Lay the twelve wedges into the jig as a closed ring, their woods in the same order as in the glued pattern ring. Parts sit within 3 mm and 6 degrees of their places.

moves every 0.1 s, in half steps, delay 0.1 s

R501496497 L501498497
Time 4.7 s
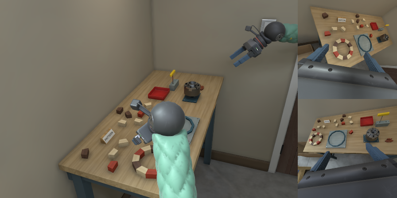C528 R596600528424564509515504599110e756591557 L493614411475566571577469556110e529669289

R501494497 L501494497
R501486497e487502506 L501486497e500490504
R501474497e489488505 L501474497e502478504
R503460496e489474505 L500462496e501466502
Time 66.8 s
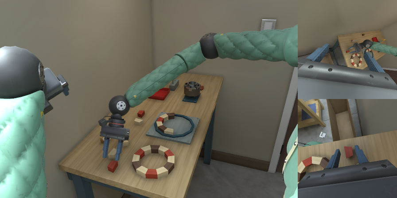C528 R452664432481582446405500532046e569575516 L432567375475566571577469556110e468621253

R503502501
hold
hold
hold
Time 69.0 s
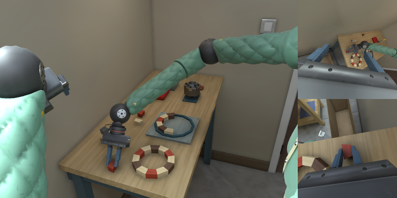C528 R452673433482582446405500532027e568581515 L432567375475566571577469556110e468621253

R503498501
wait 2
R504486500
R508472503500502500500e496486502
R524458517500510500500
R547452533500520500500
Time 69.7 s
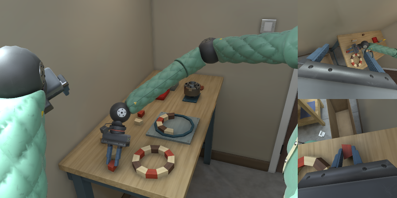C528 R453670433481582446406500533027e570576517 L432567375475566571577469556110e468621253

R573454551500530500500
R587462561500536500500
R595470568500540500500
R596476567500540500500e606466540
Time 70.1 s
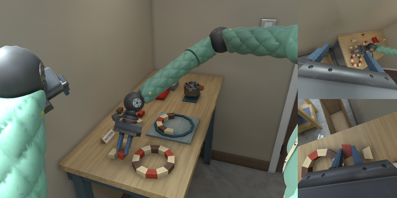C528 R467662444469582452415500553027e590567528 L432566376475566571577469556110e468621253

R596480567500542500500e610468536
R594486566500540500500e606478527
R595488568500542500500e615488523
R596488567500542500500e619494516
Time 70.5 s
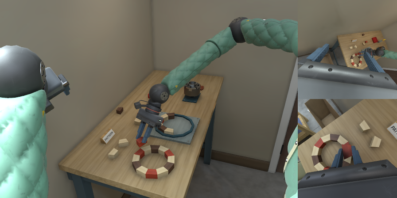C528 R487658458456582463435499576027e616561535 L432566376475566571577469556110e468621253

R595492565499540498500e618500510
R597496569499542498500e622504504
R594500566500540500500e616506498
R595506563500540500500e612504493
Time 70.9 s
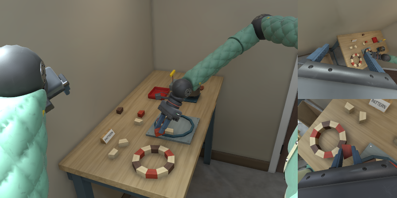C528 R506657472448582477460500592027e643561535 L432566376475566571577469556110e468621253

R586510559500536500500
R573516551500532500500
R546520531502520499500
R526520517502512499500
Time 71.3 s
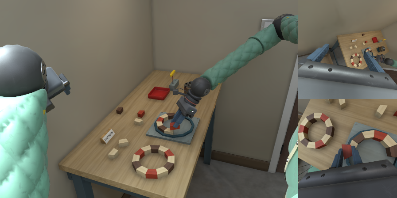C528 R523660484443582490483500599027e661562533 L432566376475566571577469556110e468621253

R506510504
hold
R501498497
hold
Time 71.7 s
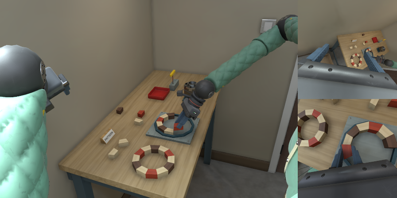C528 R525662486443582492486500599027e662563533 L432567376475566571577469556110e468621253

hold
hold
R500496496
R499496494
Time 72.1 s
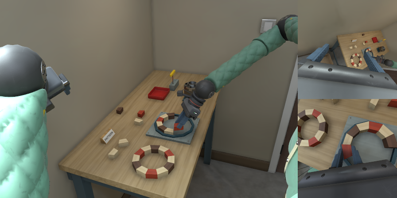C528 R525662485443582492486500599027e662563533 L432566376475566571577469556110e468621253

hold
hold
hold
R501508497
R501518497
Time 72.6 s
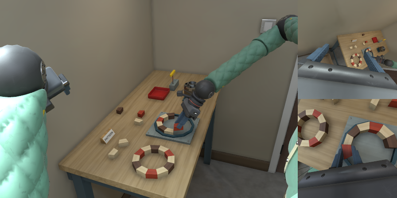C528 R525662485443582492486500599027e661563533 L432566376475566571577469556110e468621253

R498528496
R496528497
R497524495
R499512494500500500519
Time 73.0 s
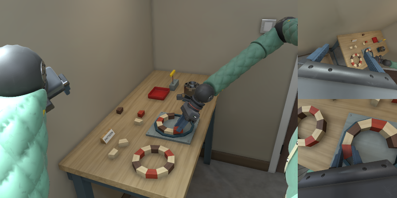C528 R524669485443582492486500599027e659566533 L432566376475566571577469556110e468621253

R502506495
hold
hold
hold
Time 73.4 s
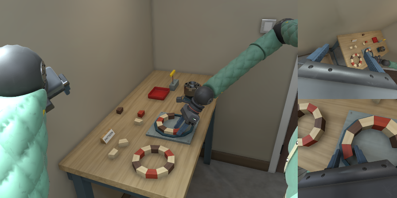C528 R524670484443582492486500599046e658567533 L432566376475566571577469556110e468621253

hold
R501488497e488492503
R498474496
R481456493
R462448489500498500500
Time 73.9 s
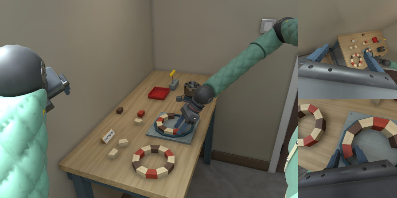C528 R523667484443582492486500599046e658565533 L432566376475566571577469556110e468621253

R435452485500496500500
R413462480500496500500e406500512
R400476477500496500500e387504510
R397482478500496500500e387510505
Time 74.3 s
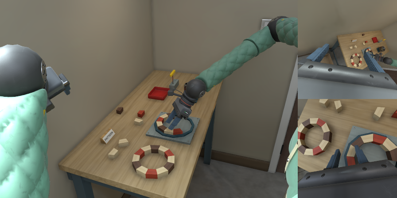C528 R509659481444582490483500599046e643564535 L432566376475566571577469556110e468621253

R400488477500496500500e390508502
R402490476501496502500e387508496
R400494477501496502500
R398500478501496502500
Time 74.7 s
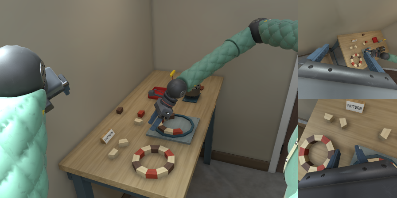C528 R485657477444582489480500598046e622566535 L432566376475566571577469556110e468621253

R398506478500496500500
R400512477500496500500e385512477
R415518481500496500500
R428522484501496502500
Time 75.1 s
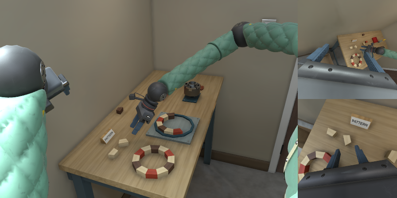C528 R465660472445582486477501597046e602568531 L432567376475566571577469556110e468621253

R455526490
R480520494
R496512500
hold
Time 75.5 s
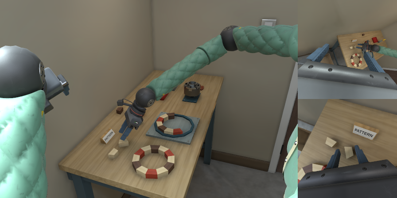C528 R458665471444582486476500597046e595571529 L432566376475566571577469556110e468621253

hold
hold
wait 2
R504498500
hold
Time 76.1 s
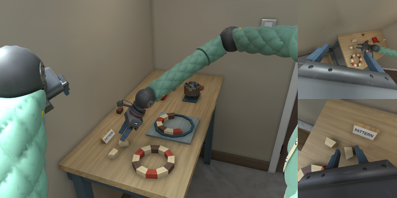C528 R458665471444582486476500597046e595571529 L432567376475566571577469556110e468621253

hold
hold
R504516500
R507532501e485518492
R506538499e482518491
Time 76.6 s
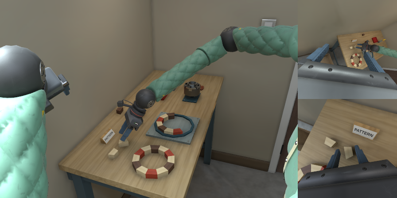C528 R459669471444582486476500597046e595573528 L432566375475566571577469556110e468621253

R503526501500500500460
R502516499500500500460
R504506498500500500460
R503500496500500500473
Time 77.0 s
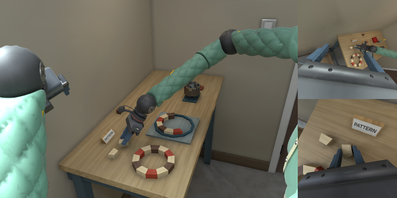C528 R459673472444582486476500597027e595575528 L432567376475566571577469556110e468621253

hold
hold
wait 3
R502488499
R506476499500498500500
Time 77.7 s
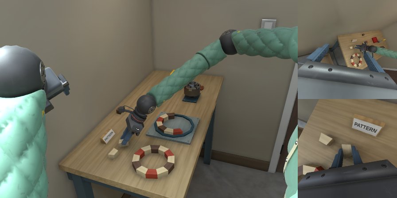C528 R459672472444582486476500597027e595575528 L432567376475566571577469556110e468621253

R526460503500496500500
R552452511500492500500
R580452519500488500500e565458524
R602458522500484500500e578454525
